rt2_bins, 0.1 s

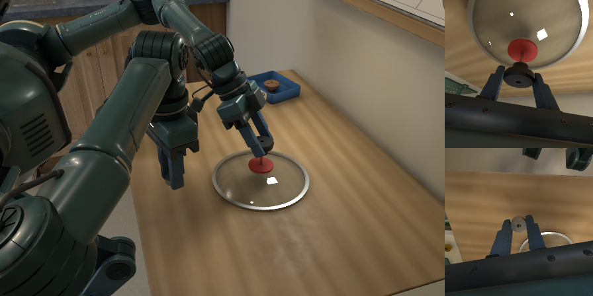R 368 -181 143, 0 0 -100, -44 90 0, 24. L 550 -33 92, 44 -25 -86, 49 87 0, 46. Base. Camera 394 -703 551, 9 82 -56, 99 -11 -1

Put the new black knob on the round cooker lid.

0 128 128 128 128 128 128 223 128 128 124 128 128 128 170 128 128 128
